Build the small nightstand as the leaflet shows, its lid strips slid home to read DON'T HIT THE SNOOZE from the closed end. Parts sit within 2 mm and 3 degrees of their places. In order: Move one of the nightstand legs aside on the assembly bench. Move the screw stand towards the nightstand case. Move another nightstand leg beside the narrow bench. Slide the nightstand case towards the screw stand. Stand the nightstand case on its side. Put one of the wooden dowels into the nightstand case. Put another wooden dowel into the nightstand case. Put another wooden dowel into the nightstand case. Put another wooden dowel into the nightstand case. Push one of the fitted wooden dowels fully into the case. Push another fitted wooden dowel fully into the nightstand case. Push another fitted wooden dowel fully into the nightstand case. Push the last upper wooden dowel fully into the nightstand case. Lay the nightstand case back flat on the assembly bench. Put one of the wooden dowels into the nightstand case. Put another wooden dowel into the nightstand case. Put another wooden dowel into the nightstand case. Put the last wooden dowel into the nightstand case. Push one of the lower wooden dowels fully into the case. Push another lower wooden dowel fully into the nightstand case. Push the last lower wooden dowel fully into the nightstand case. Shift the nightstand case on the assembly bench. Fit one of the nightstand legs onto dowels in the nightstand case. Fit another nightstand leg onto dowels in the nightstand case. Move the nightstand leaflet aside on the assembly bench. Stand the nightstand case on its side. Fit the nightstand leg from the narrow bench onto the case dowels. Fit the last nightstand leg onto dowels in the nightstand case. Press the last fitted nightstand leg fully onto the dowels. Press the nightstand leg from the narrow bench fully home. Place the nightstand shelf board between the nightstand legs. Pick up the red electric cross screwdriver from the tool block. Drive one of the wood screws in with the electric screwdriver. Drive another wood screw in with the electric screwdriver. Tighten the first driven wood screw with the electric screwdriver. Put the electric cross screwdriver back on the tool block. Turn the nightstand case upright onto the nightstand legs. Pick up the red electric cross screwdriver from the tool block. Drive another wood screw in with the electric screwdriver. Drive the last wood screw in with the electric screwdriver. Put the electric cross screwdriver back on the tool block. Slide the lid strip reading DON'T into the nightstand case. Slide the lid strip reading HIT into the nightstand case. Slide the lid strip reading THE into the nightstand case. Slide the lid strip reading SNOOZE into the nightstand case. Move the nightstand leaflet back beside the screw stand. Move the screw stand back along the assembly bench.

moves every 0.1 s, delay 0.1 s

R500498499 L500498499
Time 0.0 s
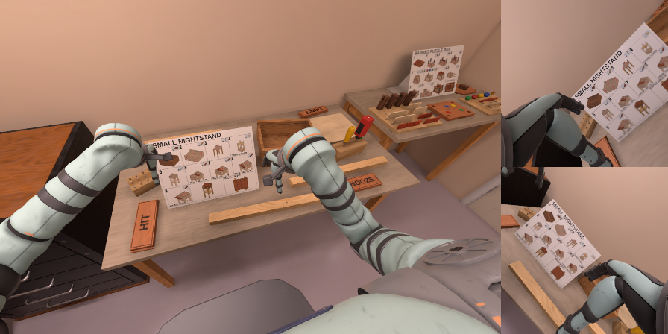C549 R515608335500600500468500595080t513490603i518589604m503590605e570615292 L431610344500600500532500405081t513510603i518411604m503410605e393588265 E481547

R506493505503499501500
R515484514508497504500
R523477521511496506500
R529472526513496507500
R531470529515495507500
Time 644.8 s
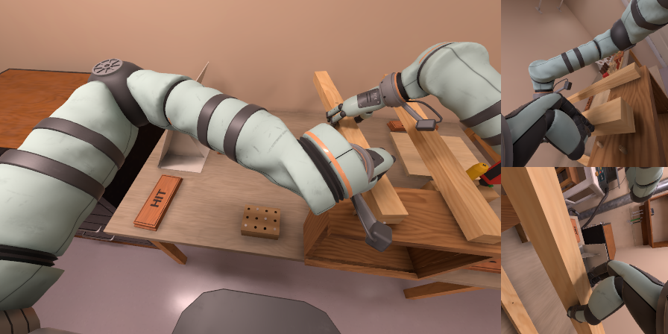C552 R556581349505589545400503505033t512514604i518560605m504561605e613562272 L548574297530594513425532442000t517463568i515463604m505463563e452539314 E508544

R498498499501503501500
R497498498503507503500 L497498499500500499500
R496498498505510504500t506535488 L497498500i500499500
R496499498505511504500 L497498500
R497499498504509503500 Li499498501
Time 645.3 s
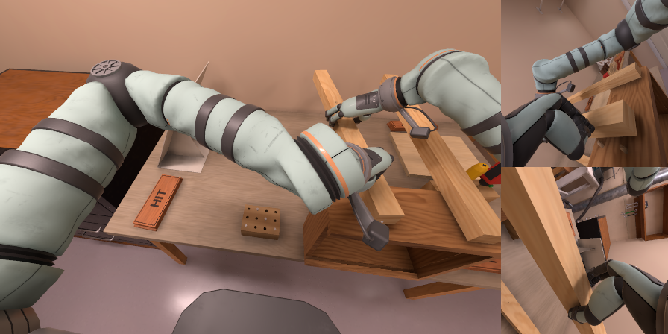C552 R555582349506587550402497518033t509514604i519559605m505561605e615564269 L548574298531594512425532442000t517463568i515464603m505463563e451540315 E508544

L498498499
Rt511535488 Li499497501
Li499495501
Rt513536488i498481494
R499497498 Li500498501
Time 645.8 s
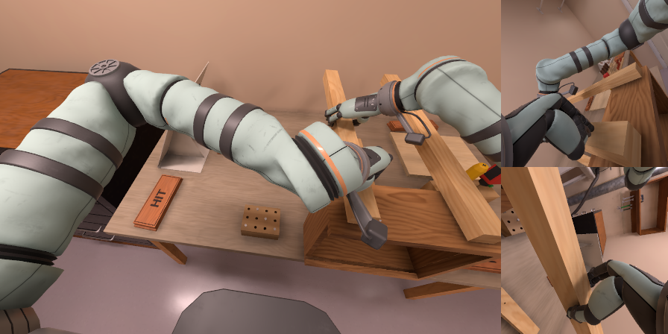C552 R555582349507586551402495521033t515513605i518560605m505560605e615565268 L547574298531594512425532442000t517463568i515461604m505463563e450540315 E508544

Rt501535488i499479493m499490496 Li500499500
R499498498500501500500
Rt495534488i501477492 Li500499500
Li500501500
Rt494534488
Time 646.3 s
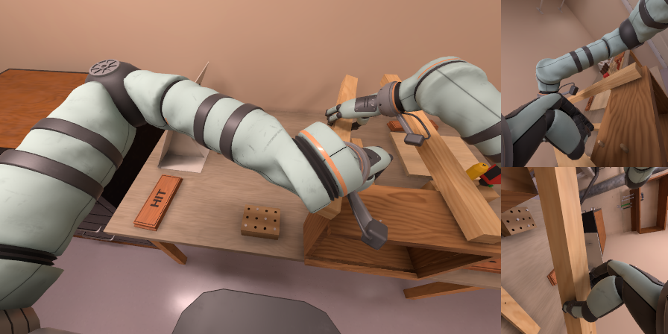C552 R555582349507586551403495522032t521515605i517561605m503558605e616565268 L547574298531594512425532442000t517463568i515460604m505463563e450540315 E508544

Li500501500
Li500499500
hold
hold
hold
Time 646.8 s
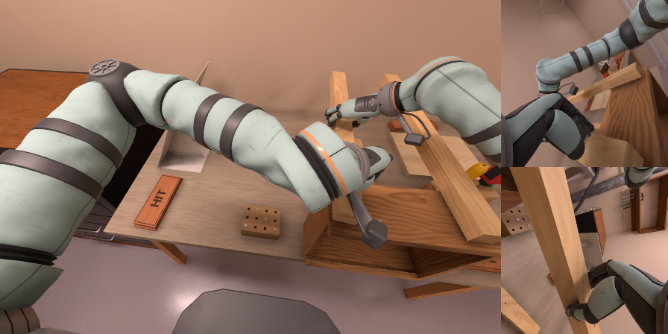C552 R555582349507586551403495522033t515515605i519561606m503561605e616565268 L547574298531594512425532442000t517463568i515462604m505463563e450540315 E508544

hold
hold
R499496498501496497500
R499495499502492495500
R499495499502492495500
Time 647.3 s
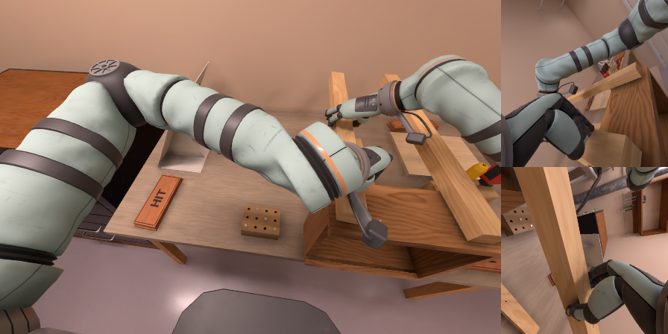C552 R555582349508585552402498518033t515515605i519561606m503561605e616564268 L547574298531594512425532442000t517463568i515462604m505463563e450540315 E508544

R499496499501493496500 L499498499
R499496499501496497500
hold
hold
hold
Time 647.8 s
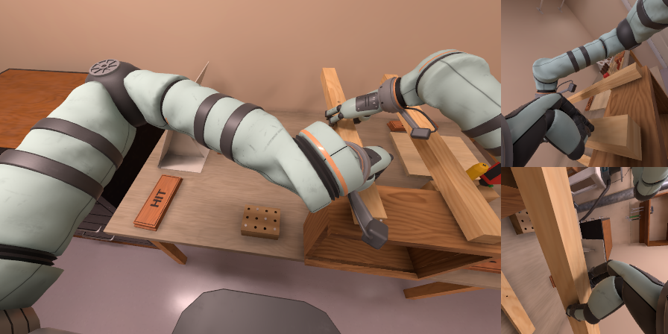C552 R555581349508584554401503510033t514515605i519561606m503561605e615563269 L547574298531594512425532442000t517463568i515462604m505463563e451540315 E508544

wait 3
R499498498501501500500
R499498498502502501500 L498498498
hold
Rt500534488i498477492m501487496
Li500499501
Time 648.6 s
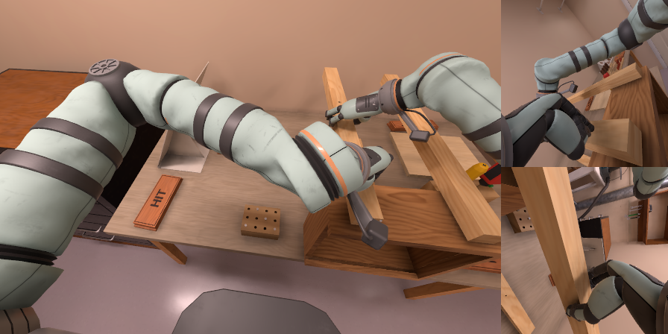C552 R555581349508583555401502512033t514515605i519561606m503561605e615564268 L547574297531594512425532442000t517463568i515462604m505463563e450540315 E508544

hold
hold
Li499499500
hold
hold
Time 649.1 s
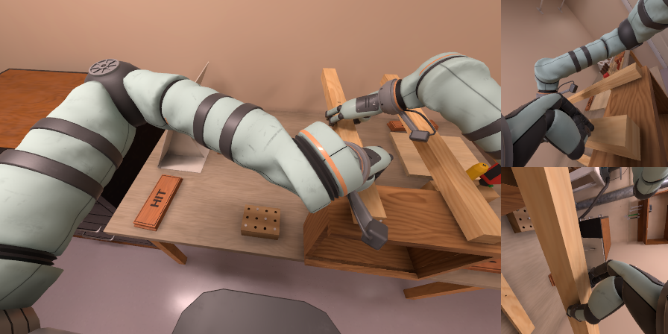C552 R555581349508583555401502512033t513515604i518561605m504561605e615564268 L547574297531594512425532442000t517463568i515461604m505463563e450540315 E508544

R499499498 L498501499
R499501499501501500500 L498504499
R499502499 L499505499
R499501499 L499505498
hold
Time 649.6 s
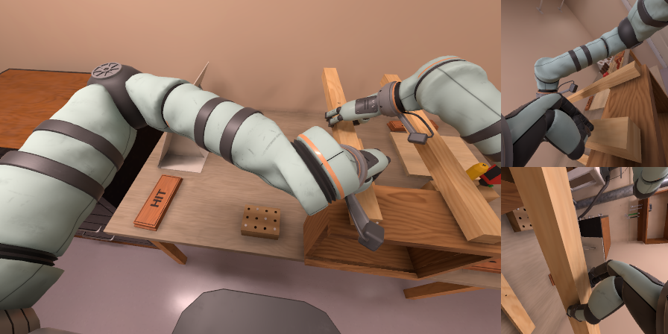C552 R555583349508583555401501513033t513515604i518561605m504561605e616565268 L547576298531594512425532442000t517463568i515460604m505463563e450541315 E508544

R498498498
hold
hold
R499497499 L499499499
L499503499
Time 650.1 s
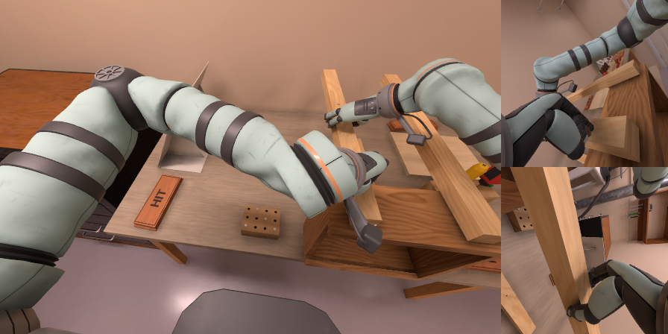C552 R555583349508583555401501513033t513515604i518561605m504561605e615565268 L547576297531594512425532442000t517463568i515460604m505463563e451542315 E508544

L499507499
L499509499
L499510499499500500500i500497501
L499510499499500500500
L499510500
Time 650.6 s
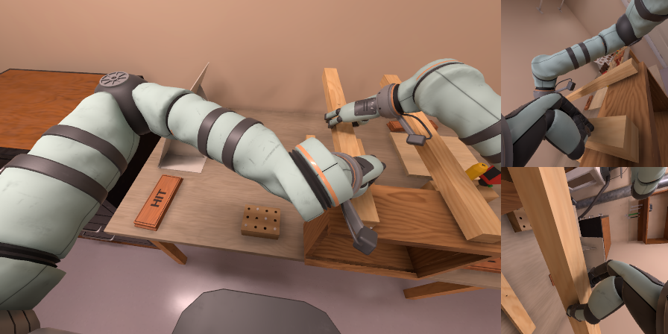C552 R556583350508583555401501513033t513515604i518561605m504561605e616565268 L548579298532594512425533442000t517463568i515461604m505463563e451544316 E508544

Li499496501
hold
L500508500i500500501
Li499495502
L500507500i500500501
Li499498500
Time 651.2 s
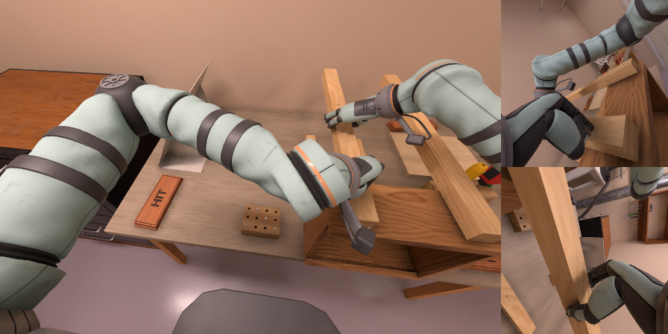C552 R556583350508583555401501513033t514515605i518561605m504561605e616566269 L547579298532594512425533442000t517463568i515460604m505463563e451545316 E508544

Li500499500
hold
hold
R499498499
hold
L500506500
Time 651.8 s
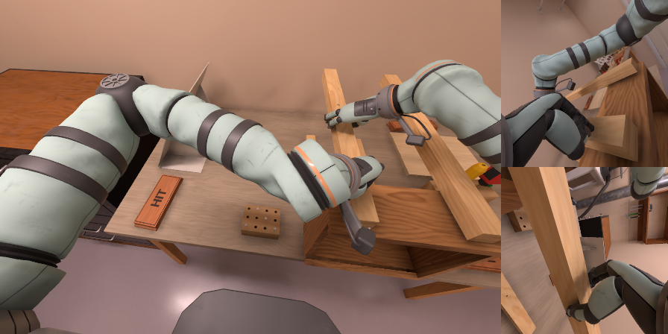C552 R556584350508583555401501513033t514515605i518561605m504561605e616566268 L547579298532594512425533442000t517463568i515462604m505463563e451545316 E508544

hold
R499498499 Li499495501
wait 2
Li499497501
Rt501532490i499478493m500488496
R499498500t500516497i499489497m500494498
Rt500500499i500501500m501500500 Li499496501
Rt500499500m500501500
Rt500499500i500502500m500502500
Rt500499500i500502500m500502500 Li499496501
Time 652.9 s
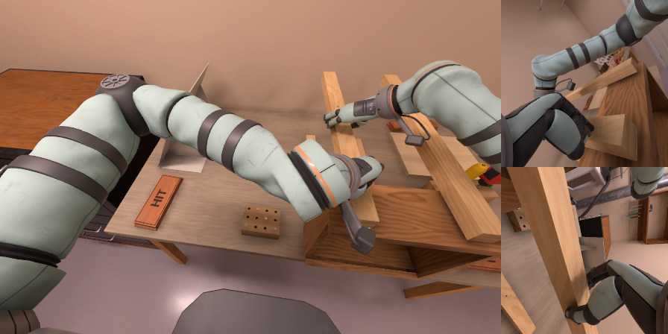C552 R555584350508583555401501513038t514511605i518562606m504562605e616566268 L548579298532594512425533442000t517463568i515461604m505463563e451545316 E508544

R500499499t500498500i500503500m500503500
Rt499494500i500508500m500508500
Rt499490500i500512500m500513500 Li499495501
Rt499491500i500511500m499512500
hold
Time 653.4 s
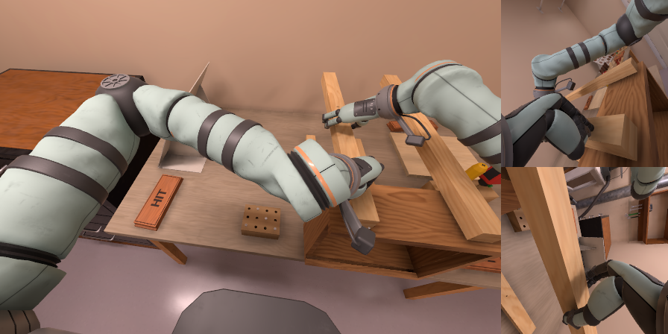C552 R556584350508583555401501513056t513504605i518573606m504573606e616566268 L548579298532594512425533442000t517463568i515461604m505463563e451545316 E508544

Rt500498500
hold
hold
Rt500501500 Li499495502
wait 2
R500491495 L501496500
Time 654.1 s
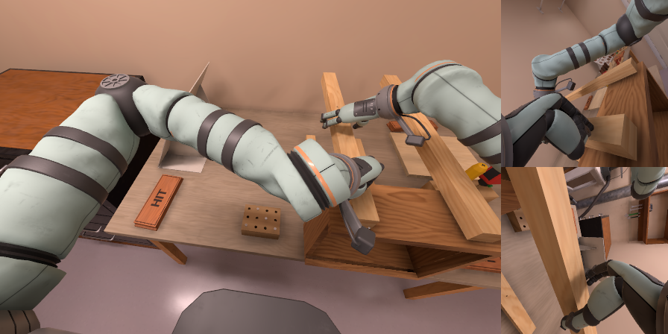C552 R556584350508583555401501513064t513501605i518577606m503578606e616566269 L548579298532594512425533442000t517463568i514459605m505463563e451545316 E508544

R499478487 L501481500i499497501
R497471482 L501468499i500501500
R496472481 L499465498i500503499
R496480486 L498474498
R497491494 Li500502499
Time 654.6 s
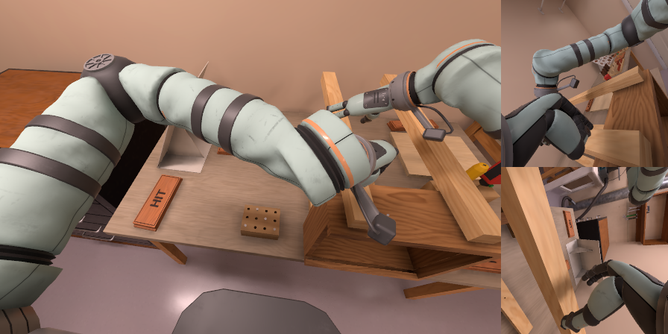C552 R554574343508583556401501513063t513501605i518577606m503578606e618559266 L548569297531594512425532442000t517463568i514458605m505463563e450537314 E508544

Li500501500
L499499500
hold
R499498498
hold
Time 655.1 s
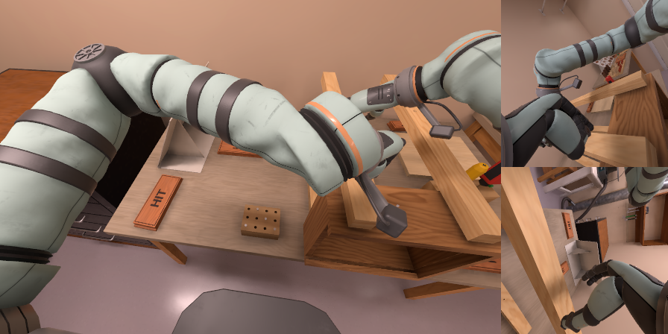C552 R554572342508583555401501513063t513501605i518577606m503578606e619558265 L548566298531594512425532442000t517463568i514460605m505463563e450535314 E508544

R498497498
hold
R499499499
hold
hold
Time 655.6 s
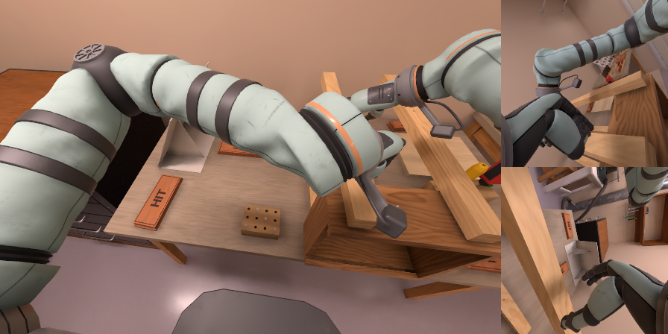C552 R554571342508583555401501513063t513501605i518577606m503578606e619558265 L548566298531594512425532442000t517463568i514460605m505463563e450535314 E508544

R492490497497503503500
R485481495493506507500
R481478494491507510500
R479479493490508511500
R479482493489508512500
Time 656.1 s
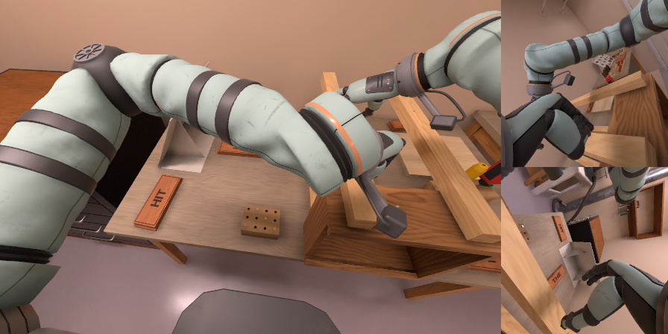C552 R549566340504588548402493520063t513501605i518577606m503578606e617554268 L548566298531594512425532442000t517463568i514460605m505463563e450535314 E508544

R479485493489508512500
R479489493490508512500
R479493493490508512500
R479497493490509512500
R479500493490509512500
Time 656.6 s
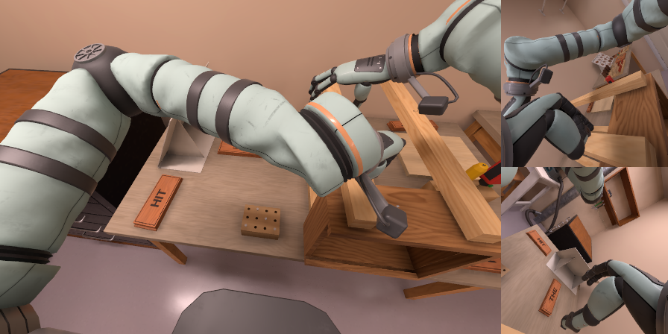C552 R536559336488595527411477540063t513501605i518577606m503578606e614550273 L548566298531594512425532442000t517463568i514460605m505463563e450535314 E508544

R479505492490508512500
R479508492490508511500
R483509494491507510500
R487508495493505508500
R492505497
